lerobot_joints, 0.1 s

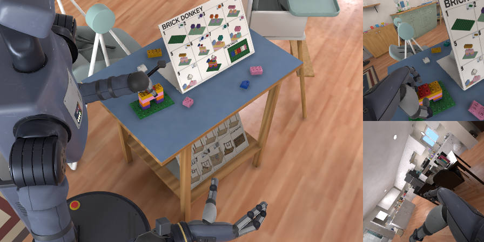R joints -4 24 31 131 65 -48 73, 494 -318 1154, 60 80 7, 80 -60 -5, 96, tips 15 -12 123, 21 106 124, 4 106 125, -13 107 122, -28 104 102. L joints -18 10 -4 128 -36 -109 118, 321 366 810, 36 16 -92, 43 -90 1, 26, tips 16 -18 107, 16 -75 108, 6 -43 71, -10 -41 62, -22 -40 56. Torso joints 718. Base. Camera 330 -738 1936, 6 63 -77, 99 -11 -1
{"right_j1.pos": -3.7, "right_j2.pos": 24.3, "right_j3.pos": 31.1, "right_j4.pos": 130.8, "right_j5.pos": 65.1, "right_j6.pos": -48.4, "right_j7.pos": 72.8, "right_grip.pos": 100, "right_thumb_x.pos": 14.9, "right_thumb_y.pos": -12.0, "right_thumb_z.pos": 123.1, "right_index_x.pos": 21.1, "right_index_y.pos": 105.6, "right_index_z.pos": 124.2, "right_middle_x.pos": 3.9, "right_middle_y.pos": 106.3, "right_middle_z.pos": 125.3, "right_ring_x.pos": -12.5, "right_ring_y.pos": 106.7, "right_ring_z.pos": 121.6, "right_little_x.pos": -28.1, "right_little_y.pos": 104.4, "right_little_z.pos": 102.2, "left_j1.pos": -18.1, "left_j2.pos": 10.0, "left_j3.pos": -3.8, "left_j4.pos": 128.0, "left_j5.pos": -36.2, "left_j6.pos": -108.5, "left_j7.pos": 118.2, "left_grip.pos": 27, "left_thumb_x.pos": 16.5, "left_thumb_y.pos": -18.3, "left_thumb_z.pos": 106.6, "left_index_x.pos": 16.3, "left_index_y.pos": -75.2, "left_index_z.pos": 108.0, "left_middle_x.pos": 6.0, "left_middle_y.pos": -42.5, "left_middle_z.pos": 71.4, "left_ring_x.pos": -9.8, "left_ring_y.pos": -40.6, "left_ring_z.pos": 62.0, "left_little_x.pos": -21.6, "left_little_y.pos": -39.8, "left_little_z.pos": 55.6, "t1.pos": 717.9, "forward.pos": 0.0, "left.pos": 0.0, "turn_left.pos": 0.0}

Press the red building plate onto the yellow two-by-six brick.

{"right_j1.pos": -3.7, "right_j2.pos": 24.2, "right_j3.pos": 31.0, "right_j4.pos": 130.8, "right_j5.pos": 65.0, "right_j6.pos": -48.4, "right_j7.pos": 72.8, "right_grip.pos": 100, "right_thumb_x.pos": 14.9, "right_thumb_y.pos": -12.0, "right_thumb_z.pos": 123.1, "right_index_x.pos": 21.1, "right_index_y.pos": 105.6, "right_index_z.pos": 124.3, "right_middle_x.pos": 3.9, "right_middle_y.pos": 106.3, "right_middle_z.pos": 125.3, "right_ring_x.pos": -12.6, "right_ring_y.pos": 106.7, "right_ring_z.pos": 121.6, "right_little_x.pos": -28.2, "right_little_y.pos": 104.3, "right_little_z.pos": 102.2, "left_j1.pos": -14.9, "left_j2.pos": 9.0, "left_j3.pos": -6.6, "left_j4.pos": 126.9, "left_j5.pos": -38.2, "left_j6.pos": -112.3, "left_j7.pos": 117.5, "left_grip.pos": 27, "left_thumb_x.pos": 16.7, "left_thumb_y.pos": -18.8, "left_thumb_z.pos": 106.5, "left_index_x.pos": 16.3, "left_index_y.pos": -75.4, "left_index_z.pos": 107.9, "left_middle_x.pos": 6.0, "left_middle_y.pos": -43.4, "left_middle_z.pos": 73.0, "left_ring_x.pos": -9.9, "left_ring_y.pos": -40.4, "left_ring_z.pos": 63.2, "left_little_x.pos": -20.6, "left_little_y.pos": -38.8, "left_little_z.pos": 58.6, "t1.pos": 718.3, "forward.pos": 0.0, "left.pos": 0.0, "turn_left.pos": 0.0}
